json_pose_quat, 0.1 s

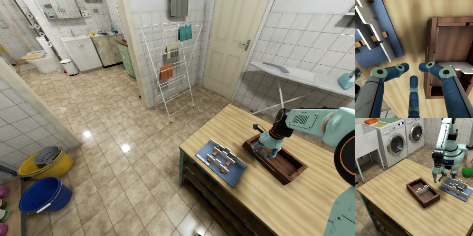R 546 -7 123, 1 -1 -100, 38 -92 1, 23, tips 0 -20 147, 17 10 147, -17 10 146. Base. Camera 48 246 702, 64 32 -70, 44 -90 0
{"arm": {"position": [0.546, -0.007, 0.123], "rotation": [0.004, 0.981, 0.195, 0.005], "gripper": 0.023, "thumb": [0.000, -0.020, 0.147], "index": [0.017, 0.010, 0.147], "middle": [-0.017, 0.010, 0.146]}, "base": [0.000, 0.000, 0.000]}

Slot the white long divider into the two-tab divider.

{"arm": {"position": [0.537, 0.008, 0.122], "rotation": [-0.001, 0.962, 0.272, 0.005], "thumb": [0.000, -0.020, 0.146]}}
